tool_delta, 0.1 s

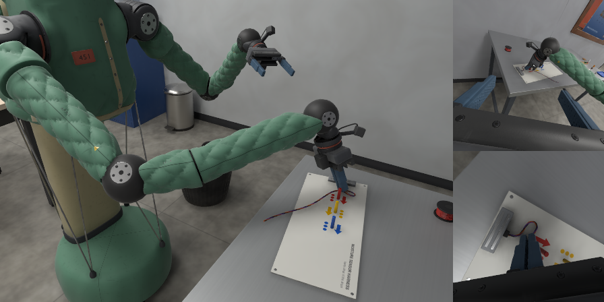R 314 554 756, 36 91 -18, 28 -29 -92, 2. L 167 349 1116, 41 29 -86, -88 -14 -46, 110. Camera 1382, 0 51 86, 100 0 0

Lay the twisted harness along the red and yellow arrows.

R507511493493484497498 L500500500500500500500
